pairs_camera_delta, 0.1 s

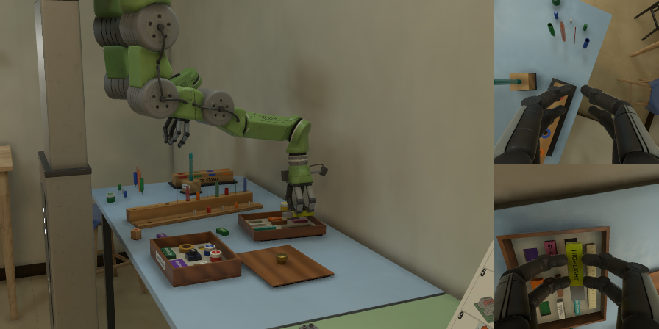R 162 148 1741, 7 99 9, 24 7 -97, 17, tips 18 -19 129, 18 14 129, -18 16 130, -18 -17 131. L -292 -90 2267, -28 96 5, -66 -23 71, 11, tips 18 13 147, 18 -14 147, -18 -26 147, -18 28 147. Base. Camera 572, 1 -98 -21

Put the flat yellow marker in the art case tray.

R: position x=+0 y=+1 z=+0 rotation rx=+0.0 ry=+0.0 rz=-0.2 grip=-15 thumb thumb_x=+0 thumb_y=+2 thumb_z=-1 index index_x=+0 index_y=-6 index_z=-3 middle middle_x=+0 middle_y=-9 middle_z=-4 ring ring_x=+0 ring_y=+11 ring_z=-6 | L: position x=+0 y=+0 z=+0 thumb thumb_x=+0 thumb_y=-1 thumb_z=+0 index index_x=+0 index_y=+0 index_z=+0 middle middle_x=+0 middle_y=+0 middle_z=+0 ring ring_x=+0 ring_y=-1 ring_z=+1 | base forward=+0 left=+0 turn_left=+0.0
